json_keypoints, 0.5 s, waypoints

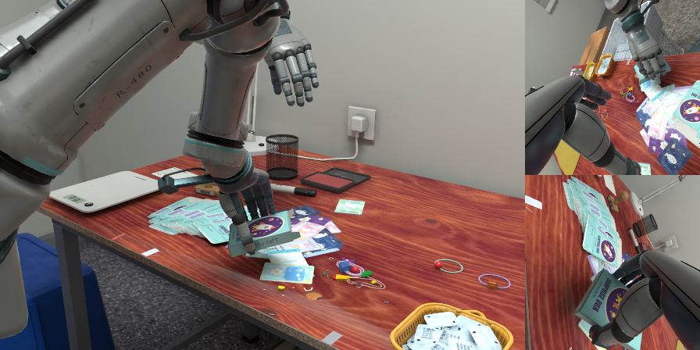R 479 82 771, 27 -11 -96, 47 88 3, 70, tips 15 3 123, 21 88 122, 4 88 123, -12 88 120, -28 81 106. L 637 228 959, 18 -2 -98, 28 96 3, 93, tips 15 10 122, 21 -104 119, 4 -105 123, -12 -105 119, -28 -102 98. Camera 101 -630 1139, 47 83 -32, 87 -49 -1
{"right": {"points": [447.1, 96.0, 885.6, 458.1, 42.8, 769.5, 500.8, 122.0, 772.2], "thumb": [15.0, 3.3, 122.6], "index": [21.4, 88.2, 122.5], "middle": [3.8, 88.4, 123.0], "ring": [-12.3, 88.3, 119.8], "little": [-27.9, 81.4, 106.3]}, "left": {"points": [615.6, 230.9, 1077.0, 652.9, 282.2, 960.5, 621.2, 173.7, 957.5], "thumb": [15.2, 9.7, 121.9], "index": [21.0, -103.9, 118.8], "middle": [4.2, -104.7, 123.0], "ring": [-12.5, -105.3, 119.1], "little": [-28.5, -101.7, 98.3]}}

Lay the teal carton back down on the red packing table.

{"right": {"points": [459.0, 88.6, 852.3, 443.6, 54.8, 732.2, 482.6, 118.9, 732.6], "thumb": [14.5, 22.1, 120.6], "index": [21.9, 75.0, 123.5], "middle": [3.9, 81.7, 122.4], "ring": [-12.3, 85.2, 119.9]}, "left": {"points": [615.4, 231.1, 1076.9, 652.7, 282.5, 960.4, 621.0, 173.9, 957.3], "index": [20.9, -103.7, 119.2], "middle": [4.3, -104.5, 123.0], "ring": [-13.0, -105.5, 119.1], "little": [-28.0, -101.8, 98.5]}}
